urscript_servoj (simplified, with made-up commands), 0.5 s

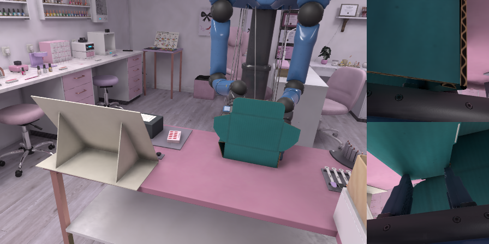R joints -25 1 104 -19 -65 30, 554 -62 92, 69 0 -72, 3 100 4, 50. L joints -12 -1 97 -8 -58 12, 559 135 31, 63 -2 -78, 3 100 0, 13. Torso joints 707. Base. Camera 1532 0 546, -89 -24 -39, -28 96 4
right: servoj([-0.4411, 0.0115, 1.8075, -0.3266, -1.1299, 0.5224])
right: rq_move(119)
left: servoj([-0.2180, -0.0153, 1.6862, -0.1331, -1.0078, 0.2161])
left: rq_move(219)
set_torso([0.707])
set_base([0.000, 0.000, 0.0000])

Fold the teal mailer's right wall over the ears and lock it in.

right: servoj([-0.4033, 0.0057, 1.8120, -0.2466, -1.0994, 0.5065])
right: rq_move(117)
left: servoj([-0.2207, -0.0140, 1.6814, -0.1444, -1.0048, 0.2286])
left: rq_move(255)
set_base([0.000, 0.000, -0.0002])
